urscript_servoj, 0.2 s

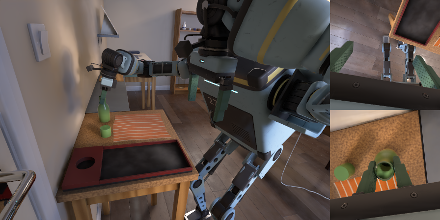R joints 96 61 -50 109 69 -100 54, 541 -375 115, 29 -7 -95, -26 -97 -1, 30. L joints 144 39 -77 115 119 -106 73, 392 152 277, 0 0 -100, -16 -99 0, 110. Torso joints 343. Base. Camera 679 437 440, -47 -77 -42, -86 50 6
servoj([1.6693, 1.0680, -0.8724, 1.8989, 1.2036, -1.7382, 0.9339]) # right
rq_move(186) # right
servoj([2.5214, 0.6786, -1.3464, 2.0144, 2.0712, -1.8432, 1.2798]) # left
rq_move(0) # left
set_torso([0.343])
set_base([0.000, 0.000, 0.0000])

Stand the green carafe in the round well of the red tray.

servoj([1.7369, 1.0273, -0.8543, 1.8794, 1.2280, -1.8157, 0.9406]) # right
rq_move(255) # right
servoj([2.4551, 0.8259, -1.3531, 2.1481, 2.0243, -1.8182, 1.2091]) # left
